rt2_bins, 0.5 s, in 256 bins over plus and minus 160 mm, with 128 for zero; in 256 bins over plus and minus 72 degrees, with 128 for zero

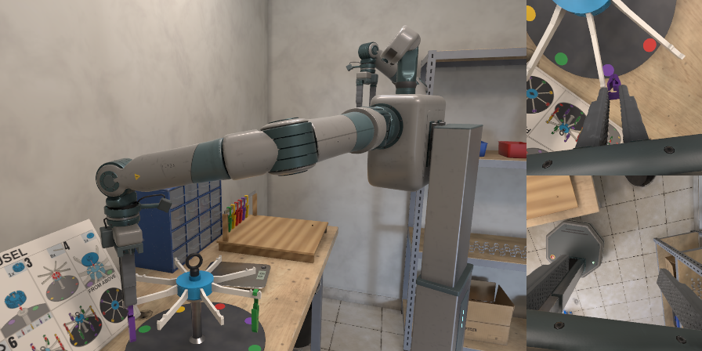R 337 -351 549, 0 0 -100, 0 -100 0, 128. L 321 864 173, 0 0 -100, -93 36 0, 15. Base. Camera -336 1221 571, 62 -76 -19, -78 -63 0

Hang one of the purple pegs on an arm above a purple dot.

0 128 128 128 128 128 128 0 137 125 127 128 128 128 255 128 128 128
